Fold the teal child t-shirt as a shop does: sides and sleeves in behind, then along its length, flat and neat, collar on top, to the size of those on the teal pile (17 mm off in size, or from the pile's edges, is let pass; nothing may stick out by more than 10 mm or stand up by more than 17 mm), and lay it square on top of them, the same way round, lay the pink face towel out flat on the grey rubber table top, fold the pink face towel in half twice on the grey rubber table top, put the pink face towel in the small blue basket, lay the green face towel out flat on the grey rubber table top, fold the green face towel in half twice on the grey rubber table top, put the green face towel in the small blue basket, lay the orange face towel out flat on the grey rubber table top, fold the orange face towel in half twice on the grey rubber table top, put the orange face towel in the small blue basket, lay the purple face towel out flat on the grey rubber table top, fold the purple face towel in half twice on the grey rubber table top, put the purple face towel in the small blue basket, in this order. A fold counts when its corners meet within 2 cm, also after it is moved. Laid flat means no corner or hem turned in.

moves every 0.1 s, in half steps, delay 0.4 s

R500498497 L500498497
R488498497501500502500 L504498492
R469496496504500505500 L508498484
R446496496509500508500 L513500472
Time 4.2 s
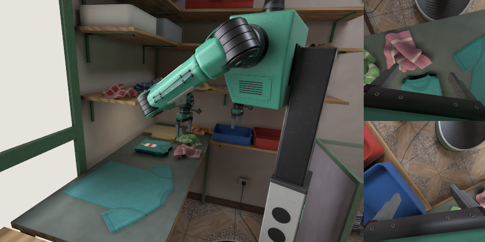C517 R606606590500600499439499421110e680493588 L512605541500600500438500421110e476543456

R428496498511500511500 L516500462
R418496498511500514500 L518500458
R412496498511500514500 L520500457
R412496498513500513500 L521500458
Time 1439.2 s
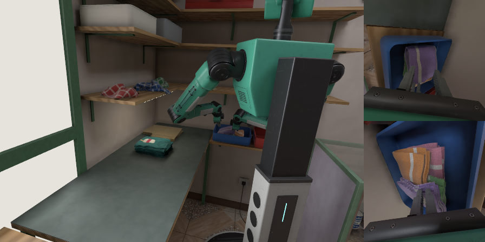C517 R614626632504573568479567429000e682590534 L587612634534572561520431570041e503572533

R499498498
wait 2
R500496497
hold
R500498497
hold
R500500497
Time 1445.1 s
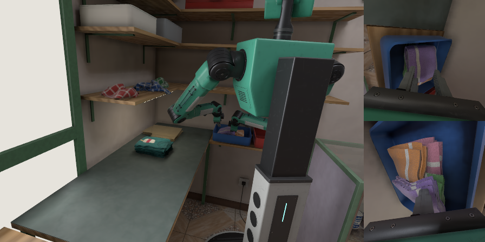C517 R611629634504573568479567429000e679589535 L586612633534572561520431570041e503571533

hold
hold
hold
hold
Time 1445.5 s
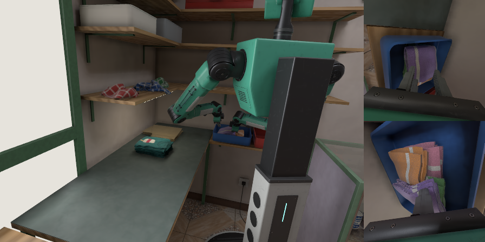C517 R613629634504573568479567429000e681589534 L586612633534572561520431570041e503571533

R502500499
R502504499
R502506499
R500508497
R502510499
R502510499
R502508499
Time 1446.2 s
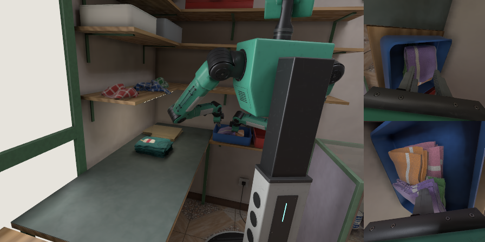C517 R613630634504573568479567429000e681589534 L586612633534572561520431570041e503571533

R502506499
hold
hold
hold
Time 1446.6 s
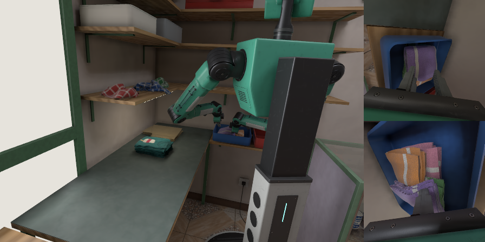C517 R613632634504573568479567429000e681590534 L587612633534572561520431570041e503571533

R500496497
R500490497
R500484497
R500480497
R502478496500502500507
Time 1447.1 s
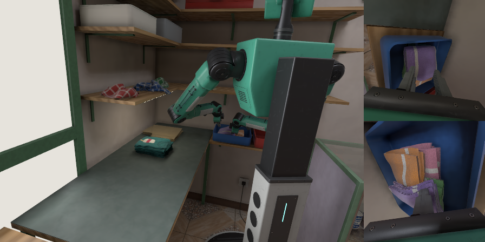C517 R613633634504573568479567429000e681590534 L586612633534572561520431570041e503571533

R501472494
R499468493500500500513
R500462487
R500456480500500500519
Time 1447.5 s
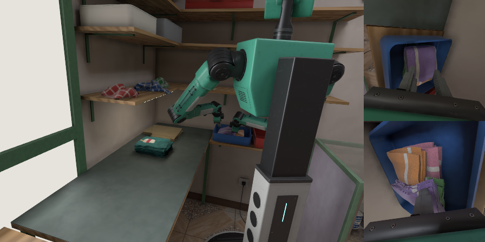C517 R613630634504573568479567429000e681590534 L586612634534572561520431570041e503571533

R498450474
R498450471500500500510
R499458473
R500470477
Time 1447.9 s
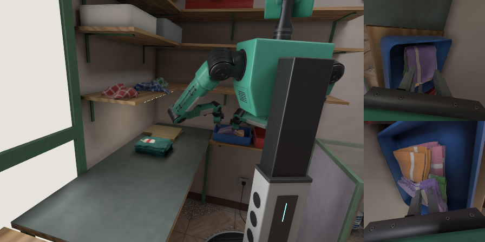C517 R613625633504573568479567429013e682589534 L586612634534572561520431570041e503571533

R500484487
hold
hold
R508508501497500502493
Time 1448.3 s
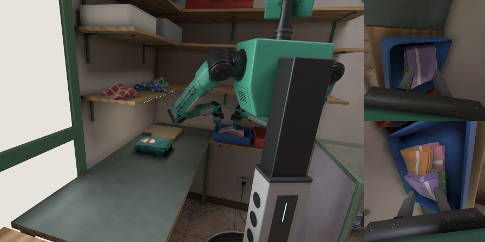C517 R613614627504573568479567429042e683590533 L587612633534572561520431570041e503571533

R517518502494500502500
R524530504490500503493
R526536508488500504500
R527538509490500503493
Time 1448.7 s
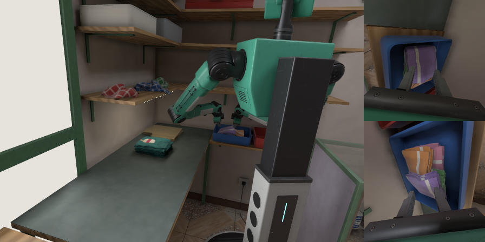C517 R613612625504574568479567429042e683590533 L586612633534572561520431570041e503571533

R527540509494500502500
R523540510498500501493
R519538508
R511532507500500500494
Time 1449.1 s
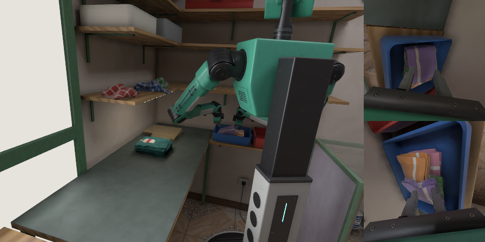C517 R616617626503577563477562425030e686590532 L587612633534572561520431570041e503571533

R505528506
R501524504500500500497
R501522502
R500514500500500500497
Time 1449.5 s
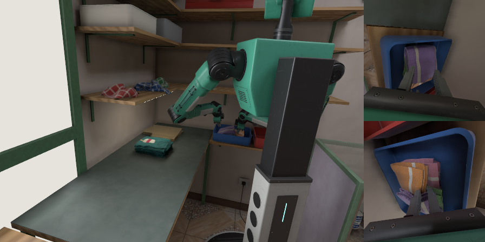C517 R622627629502580560477559423016e688590531 L587612633534572561520431570041e503571533

R502508499
hold
hold
hold
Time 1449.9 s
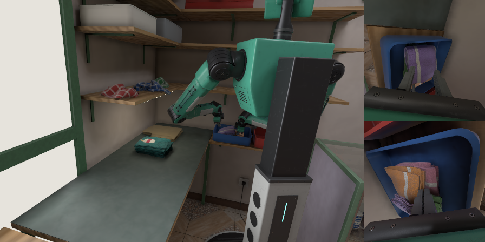C517 R623633631502580560477559422002e688590531 L587612634534572561520431570041e503571533

R499498498
R497498500
R494498499
R493498501
R493498501
